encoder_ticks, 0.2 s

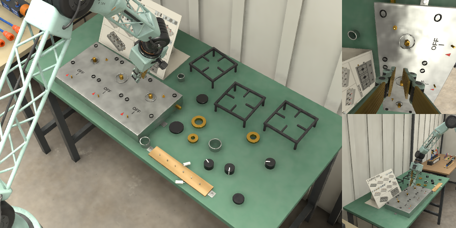R joints -4 43 103 42 38 -117, 819 198 133, 4 42 -91, -100 6 -2, 21. Torso joints 147. Camera 22 -810 1435, 43 46 -78, 67 -74 -6
2000,2534,3218,2529,2480,715,21,147

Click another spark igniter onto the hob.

1984,2531,3200,2360,2486,802,21,147
